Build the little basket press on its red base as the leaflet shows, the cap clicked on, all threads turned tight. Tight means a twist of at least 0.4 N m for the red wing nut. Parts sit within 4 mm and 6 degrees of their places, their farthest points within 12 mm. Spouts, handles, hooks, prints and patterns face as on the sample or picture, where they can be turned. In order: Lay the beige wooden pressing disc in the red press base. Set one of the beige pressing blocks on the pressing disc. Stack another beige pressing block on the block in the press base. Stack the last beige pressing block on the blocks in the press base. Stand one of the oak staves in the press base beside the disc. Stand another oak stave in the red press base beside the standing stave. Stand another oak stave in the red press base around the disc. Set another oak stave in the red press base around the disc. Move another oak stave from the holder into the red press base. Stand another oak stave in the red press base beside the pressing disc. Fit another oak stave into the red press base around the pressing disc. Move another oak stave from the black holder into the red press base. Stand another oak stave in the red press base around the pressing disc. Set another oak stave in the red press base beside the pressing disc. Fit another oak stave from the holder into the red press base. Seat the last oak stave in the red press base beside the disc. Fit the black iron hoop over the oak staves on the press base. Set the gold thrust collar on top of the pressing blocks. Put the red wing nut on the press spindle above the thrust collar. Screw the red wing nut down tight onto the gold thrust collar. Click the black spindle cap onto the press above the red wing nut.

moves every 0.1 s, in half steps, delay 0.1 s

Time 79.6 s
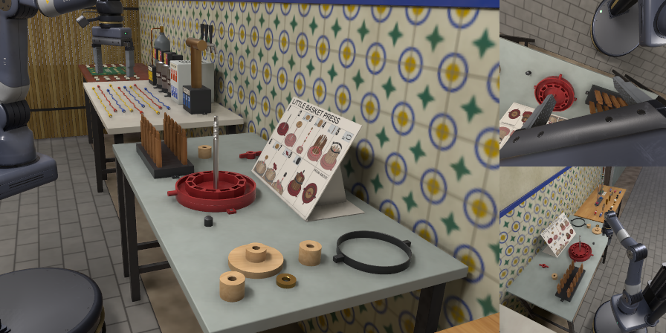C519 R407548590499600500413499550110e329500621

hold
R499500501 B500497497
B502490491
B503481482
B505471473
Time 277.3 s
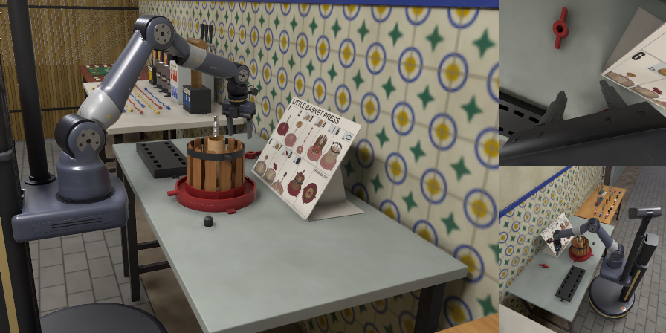C519 R500614664507599515590500456064e438524607

R530546593507504496500
R529548594507504496500
R526546586507506496500
R524546574507506496500
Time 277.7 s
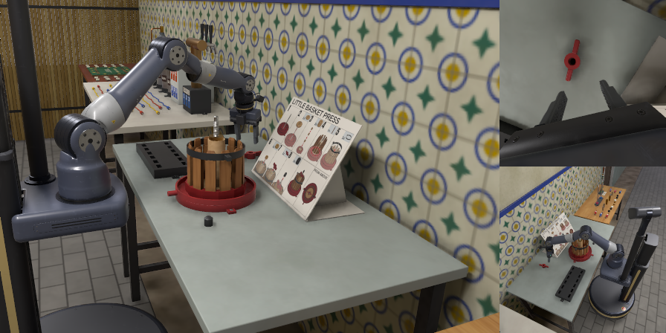C519 R507625685510598518588500453064e444542620

R517540550506504497500
R509530524506502497500
R505518509
R501506501501502499500
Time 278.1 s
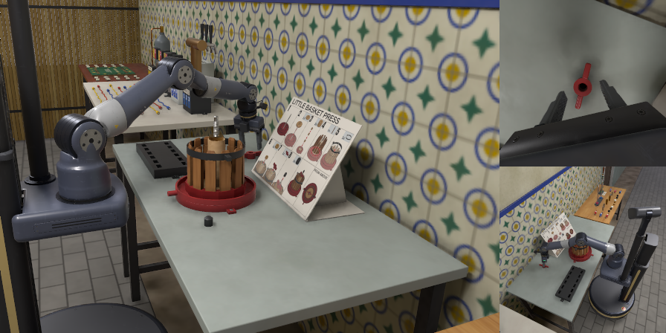C519 R510633695512597521587500451064e446550624

hold
hold
hold
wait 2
R499496496
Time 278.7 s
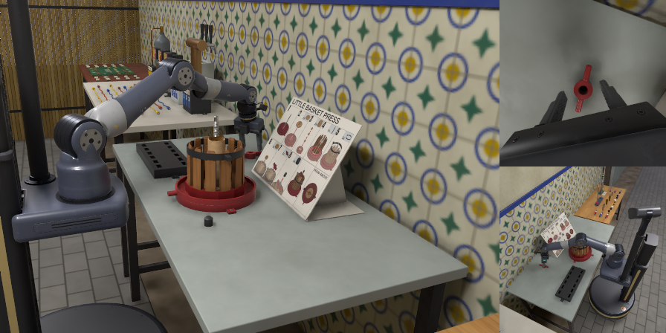C519 R510634695513597522587500450064e446551624

hold
hold
hold
R497506497500496500500
R497516497
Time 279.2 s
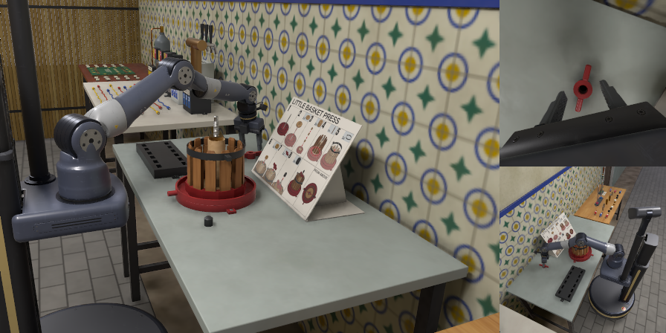C519 R510634695513597522587500451064e446551624

R499528499500496500500
R499534499500498500486
R500528497
R500518497
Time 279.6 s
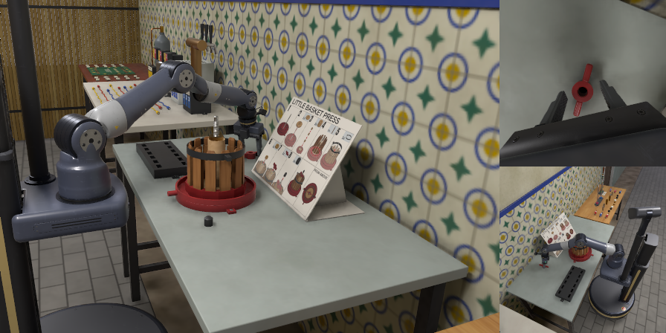C519 R510641695512597522588500453054e447554625

hold
R499498499
R499496499501500499477
R499498499
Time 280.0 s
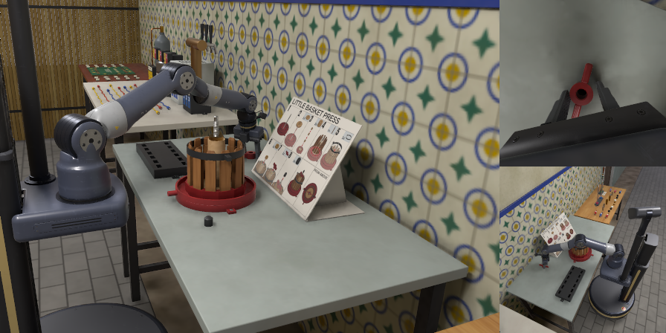C519 R510642695512597522588500453046e447554625

hold
hold
R499496499
R500482497
R499464493
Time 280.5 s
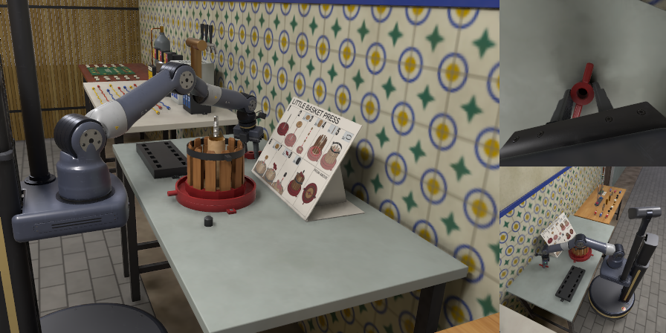C519 R510642695512597522588500453038e447554625

R492440474
R486426453
R480422433
R475432422
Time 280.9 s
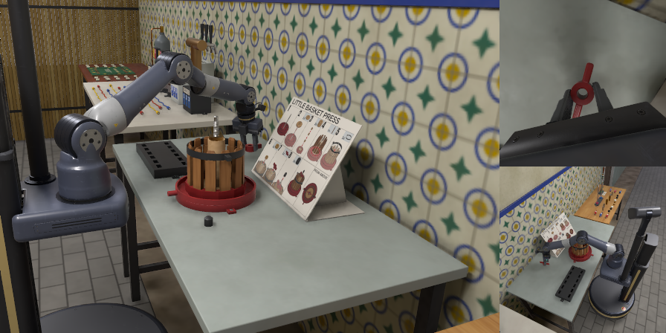C519 R508629688513597522588499453038e443538618

R474438417
R474440414499502501500
R475440413
R475440413
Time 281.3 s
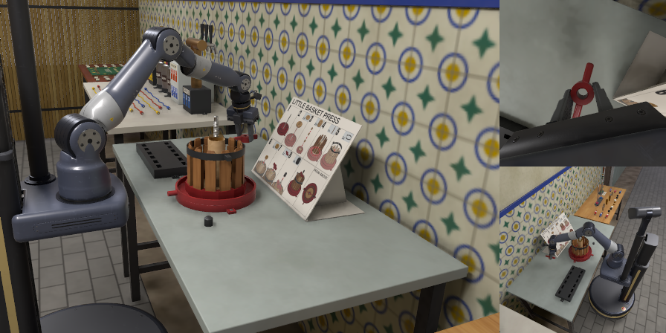C519 R503618672512597522588500452038e438525608

R474438414
R475438416
R475438416
R475436416
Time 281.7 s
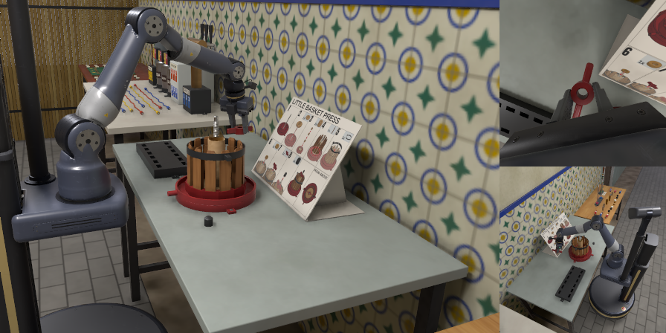C519 R497603652512597522588500452038e426509592

R475436419
R474434417
R475436416500502500500
R475440416
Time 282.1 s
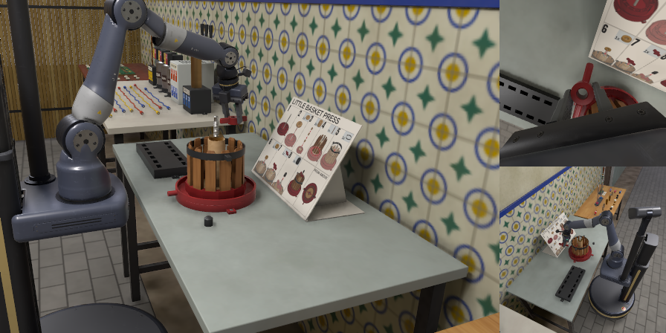C519 R492589634512597522588500452038e414501579

R475444413
R475448410
R475454407
R475462407
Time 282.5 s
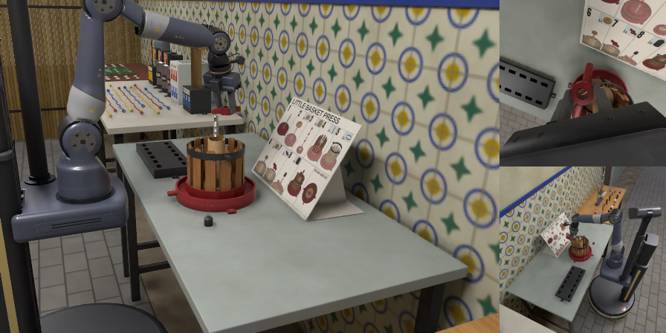C519 R486578615513597522587500451038e402497569

R478472416
R482482429
R487496452
R494504473
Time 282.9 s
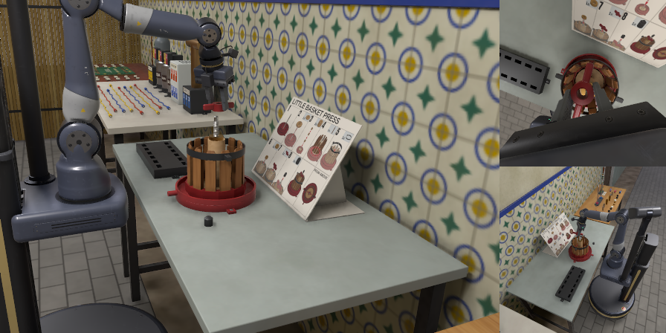C519 R482573598512597522587500451038e394496565

R497504489
hold
R501498499500502500500
hold
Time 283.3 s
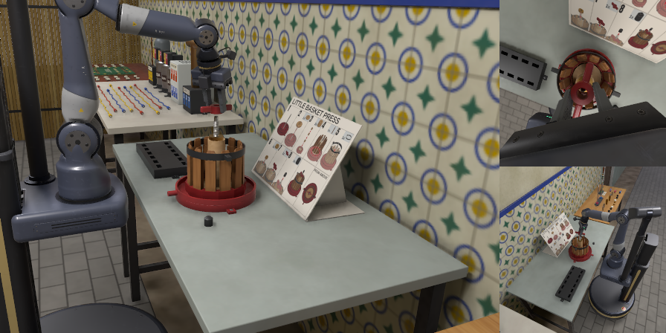C519 R481574596512597522587500451038e394496565

hold
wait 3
R500500500
hold
hold
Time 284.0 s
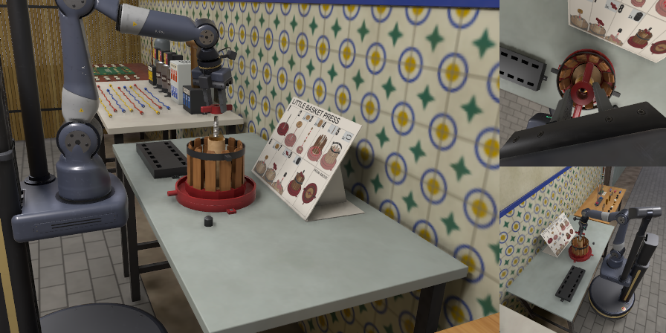C519 R481574596512597522587500450038e394496565

hold
R497512500
R497526500
R497538500
R499544499
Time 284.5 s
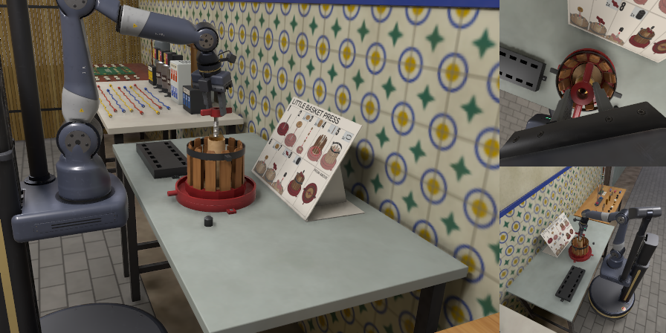C519 R481578596512597522587500450038e395496565

R499544499
R501536499
R500526500
R499518499
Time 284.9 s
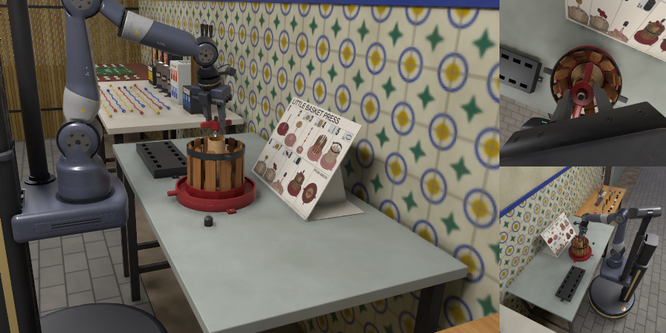C519 R481588596512597522587501450038e398496566

hold
hold
R501506499
R501500499499500501522
hold
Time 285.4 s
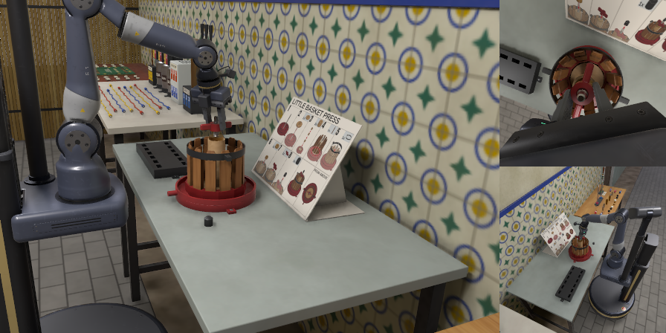C519 R481588596512597522587500450038e398496566

hold
hold
hold
hold
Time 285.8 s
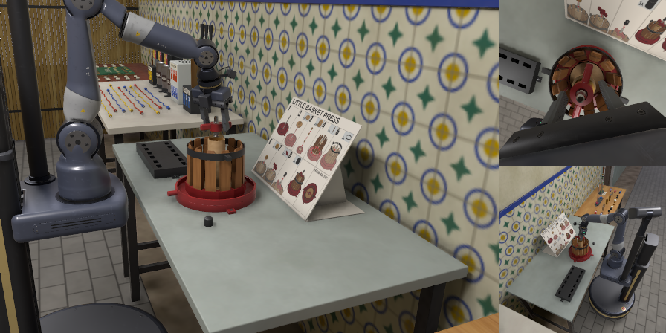C519 R481588596512597522587500450060e398496566

R492498497497500500540
R459500483487500507500
R424502473477500514500
R411502488471500516500
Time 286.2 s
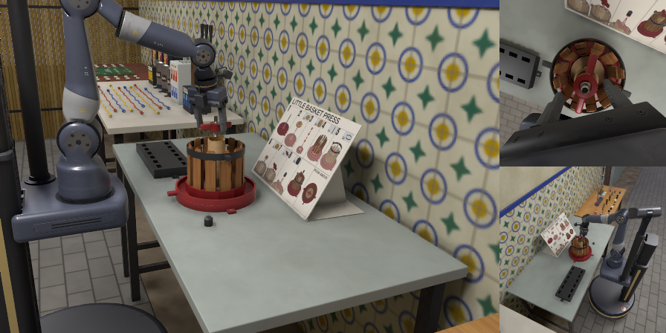C519 R472588593507599513587500450084e393496565

R419500514471498516500
R438500542483494511500
R460500560494488506500
R491502569499484501500
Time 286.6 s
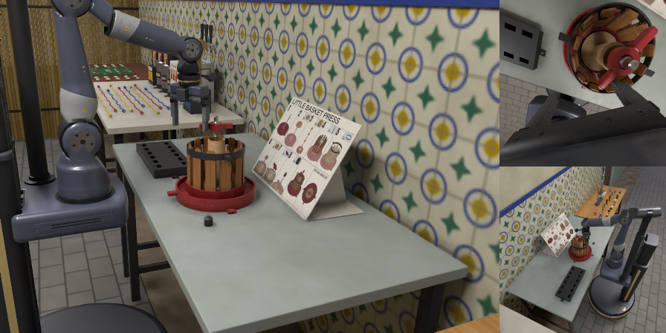C519 R459588601500600499589500455100e390496565

R524502566500484500500
R554502545501484501500
R572500517501484501500
R573500481503486500500
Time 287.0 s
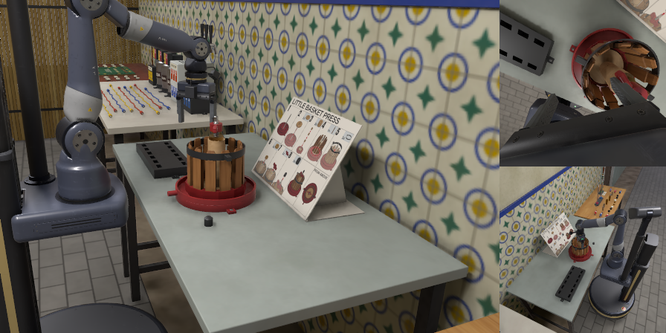C519 R466588610499600498593500464100e398496570

R563502451501486499500
R537502426501484499500
R506500414500484500500
R471500420499486499500
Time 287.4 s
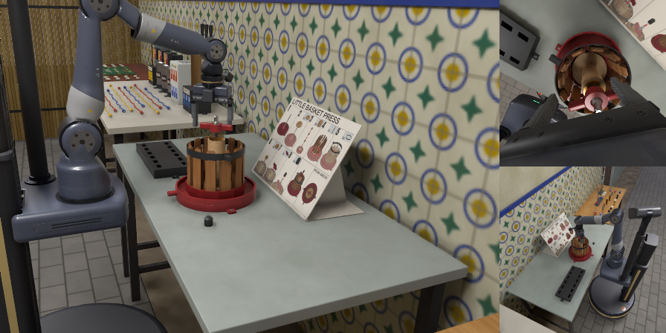C519 R477589596499600500597501477100e404497570

R444500435499486499500
R426500466500484500500
R421500498500484500500
R433500531500486500500
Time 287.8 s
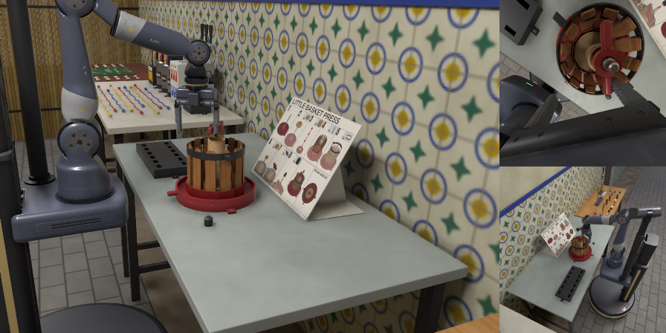C519 R465589588500600500599500487100e393496565

R453500555499486501500
R490502568499486501500
R522502567501484501500
R553502549501484501500
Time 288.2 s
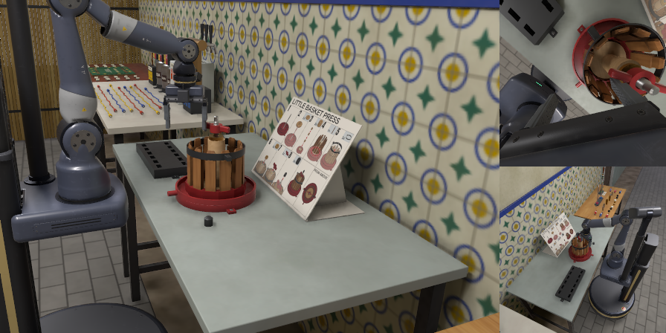C519 R459589602500600499600500500100e391496566

R572502523500486500500
R577500488500486500500
R569500456501484499500
R544500430501484499500
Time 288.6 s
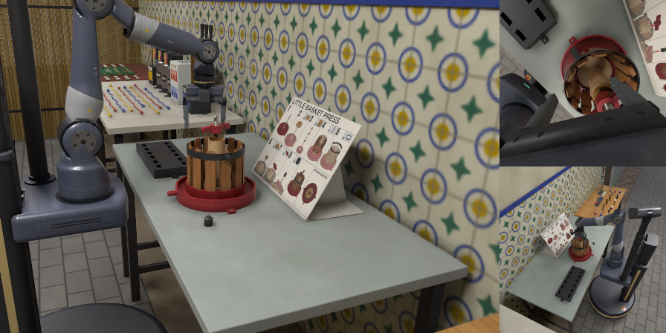C519 R475590601499600499599501511100e403497570

R518500414500486500500
R482500418500486500500
R452502432500484500500
R432500460499486499500
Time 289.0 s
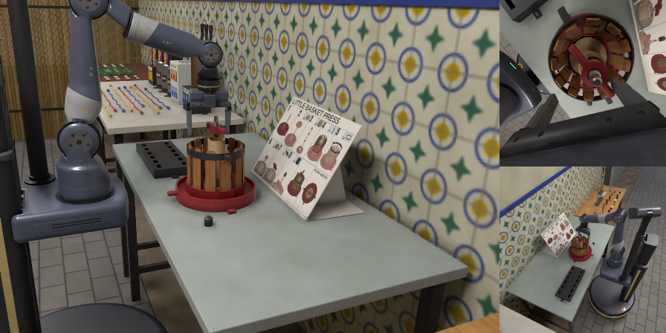C519 R472590584499600500597501523100e397496566

R424500490499486499500
R432500524500484500500
R451502553499484501500
R484502568499486501500
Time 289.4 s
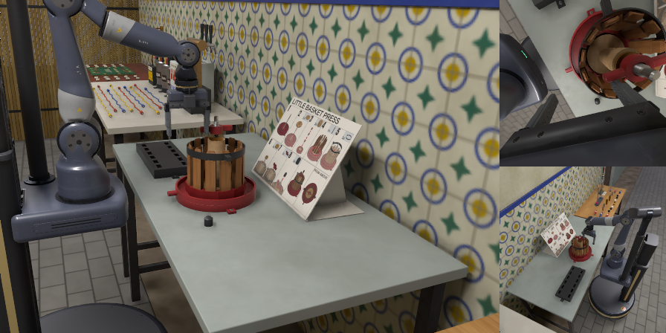C519 R458590588500600499594500534100e386496563

R517502570501486501500
R551500554501486501500
R573500530500484500500
R579502496501484499500
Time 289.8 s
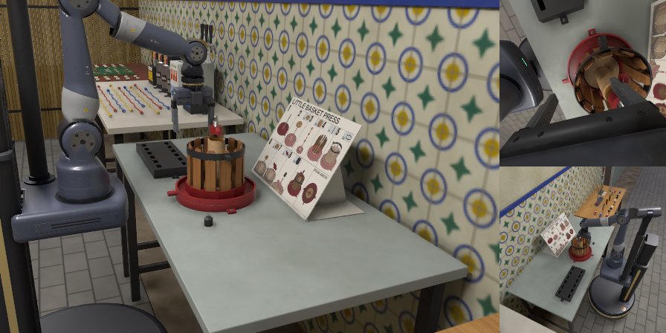C519 R467590599499600499590501544100e397496568

R573502464501486499500
R554500435501486499500
R532500423500486500500
R513500447
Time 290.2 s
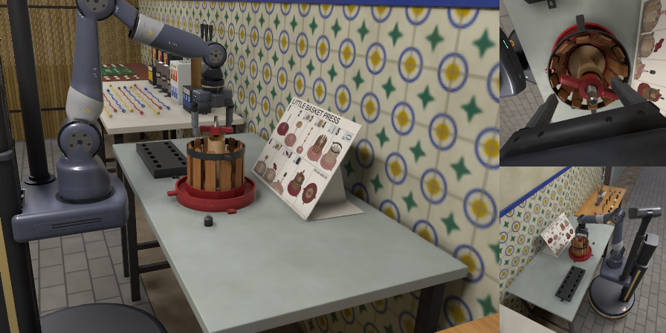C519 R479591588499600500584501554100e405497568

R502500482499498499500
hold
hold
R480500470500494500500
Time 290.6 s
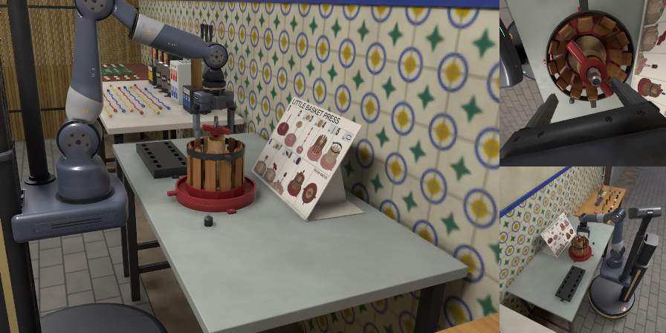C519 R480591585500600499584501555100e404497568

R458500444500486500500
R436500453500484500500
R425500483500486500500
R430500519500486500500
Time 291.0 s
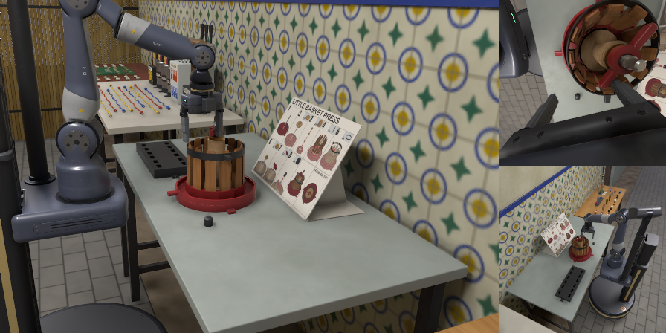C519 R467591577500600499577500563100e392496564

R449500548500486500500
R480502566499484501500
R512502571500484503500
R547502561501484501500
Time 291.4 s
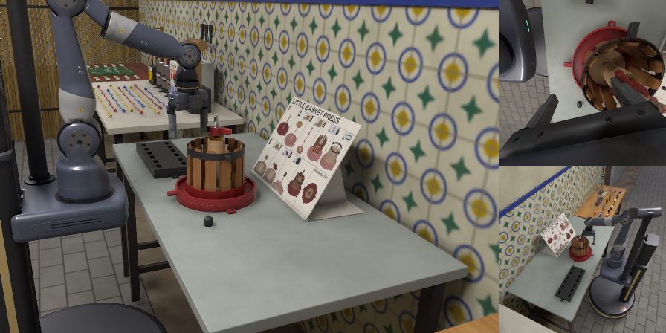C519 R462591590499600499569501572100e391496565

R570502539501486499500
R580500506501486499500
R580500474500484500500
R562500441500484500500
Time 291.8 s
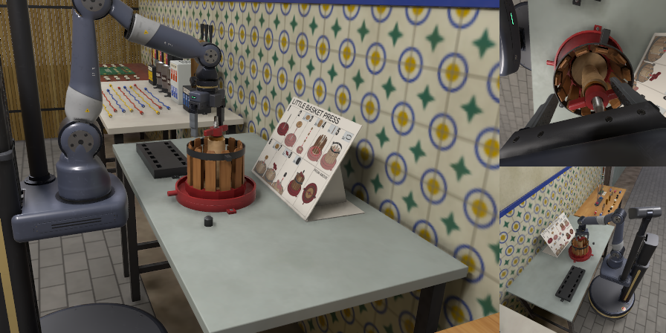C519 R478592592499600499561501580100e405497569

R536502422500486500500
R501502419501486499500
R469500427500486497500
R442500450499486499500
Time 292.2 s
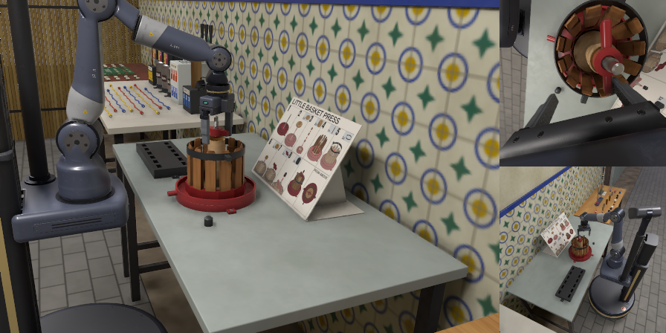C519 R481592578499600500552500585100e407498567

R428500480499484501500
R435500515499484501500
R447500545500486500500
R474500566500486500500
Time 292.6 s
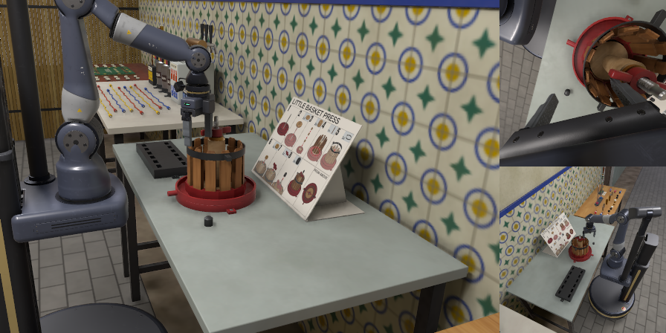C519 R466592578500600499541501591100e392496565

R495500573500486500500
R482502559
R464500543501496501500
R497498547
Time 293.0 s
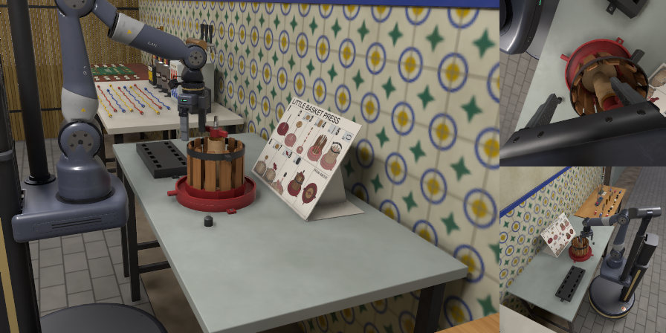C519 R462592591500600499535501594100e391496565

R545500556
R571502540
R570500513500500500465
R561500486
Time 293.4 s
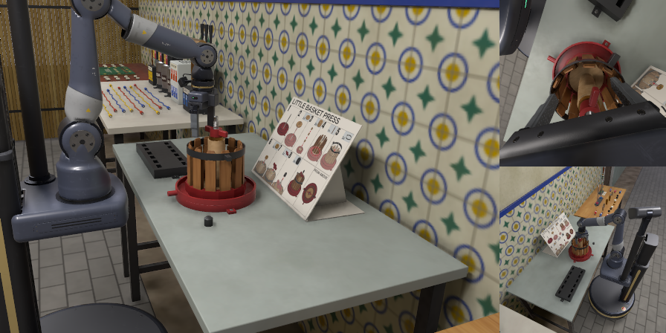C519 R474592599499600499534501594097e404497570

R547500471
R527500477
hold
hold
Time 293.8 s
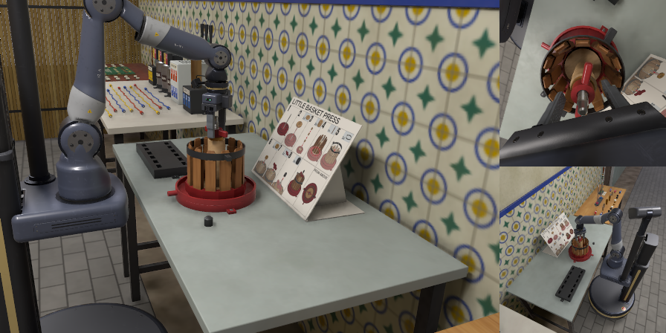C519 R481593595499600499534501594065e408498571

R499498499501500499462
hold
hold
hold
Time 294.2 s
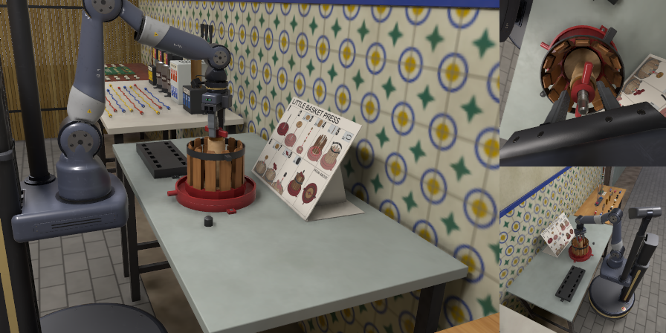C519 R481593595500600500534500594044e408498571

hold
hold
R499500499499508501500
R499500499499542501500
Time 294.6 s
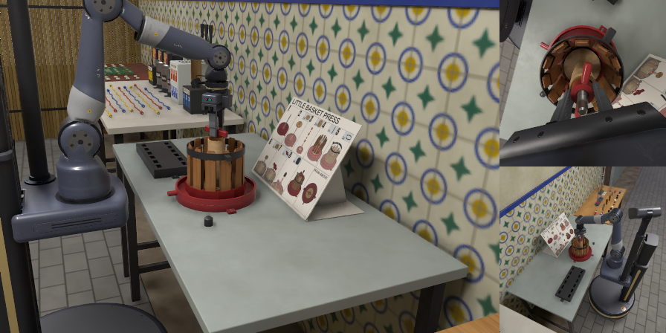C519 R481593595500600500537501593038e408498571

R499500499500578500500
R499500499500596500500
R499500499500598500500
R500500500500598500500
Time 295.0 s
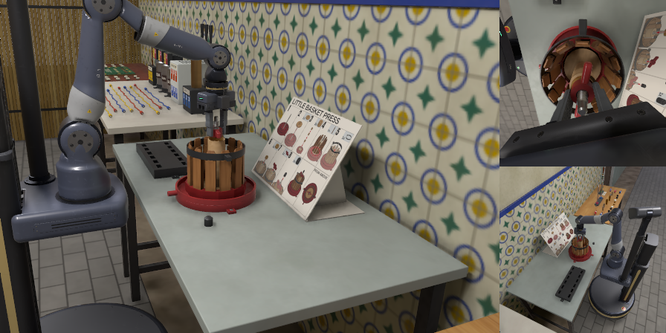C519 R481593595500600500586501551038e408498571

R500500500500598500500
R500500500500598500500
R501500501500598500500
R501500501500598500500
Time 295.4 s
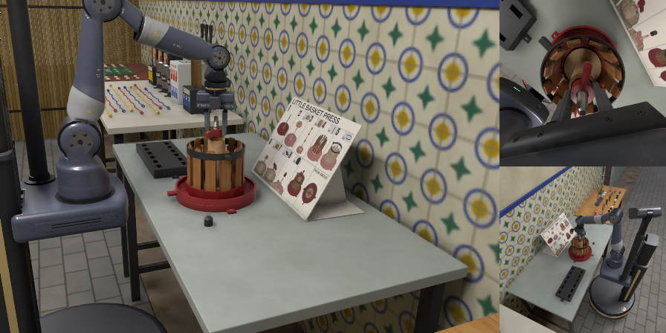C519 R480593595500600499598500479038e408498571

R503500500500596500500
R503500500500580500500
R503500500500560500500
R503500497500536500500
